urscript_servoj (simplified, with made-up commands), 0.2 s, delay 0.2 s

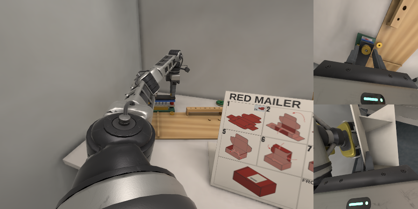R joints 130 50 -117 126 -31 74 -25, 242 -111 174, -46 35 -81, 87 0 -49, 3. L joints 79 74 -47 40 -118 108 -51, 346 697 123, 0 0 -100, -20 -98 0, 40. Torso joints 325. Base. Head 74 29. Camera 66 87 405, 25 84 -48, 96 -28 0
right: servoj([2.2668, 0.8776, -2.0344, 2.1929, -0.5419, 1.2962, -0.4364])
right: rq_move(249)
left: servoj([1.3795, 1.2968, -0.8219, 0.6903, -2.0532, 1.8765, -0.8983])
left: rq_move(162)
set_torso([0.325])
set_base([0.000, 0.000, 0.0000])
set_head([1.2841, 0.5029])

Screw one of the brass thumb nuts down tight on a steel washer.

right: servoj([2.2657, 0.8765, -2.0336, 2.1882, -0.5356, 1.3017, -0.4374])
right: rq_move(255)
left: servoj([1.3688, 1.2886, -0.7744, 0.6884, -2.0905, 1.8922, -0.0463])
set_base([0.000, 0.000, 0.0001])
